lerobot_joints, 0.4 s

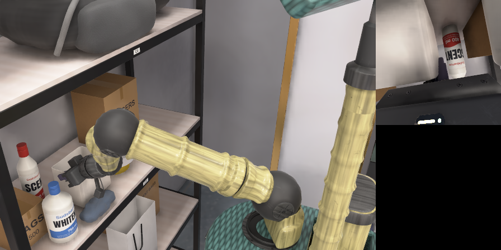R joints -31 60 -45 108 158 43 -129, 727 -2 1178, 86 -1 -50, 0 100 -1, 4. Torso joints 924. Camera -38 691 1887, 37 -79 -48, -91 -42 0
{"j1.pos": -31.1, "j2.pos": 59.6, "j3.pos": -45.3, "j4.pos": 108.1, "j5.pos": 158.2, "j6.pos": 43.4, "j7.pos": -129.2, "grip.pos": 3, "t1.pos": 924.3}

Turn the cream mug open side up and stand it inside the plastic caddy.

{"j1.pos": -31.1, "j2.pos": 59.7, "j3.pos": -45.2, "j4.pos": 108.0, "j5.pos": 158.2, "j6.pos": 43.4, "j7.pos": -129.2, "grip.pos": 21, "t1.pos": 924.3}
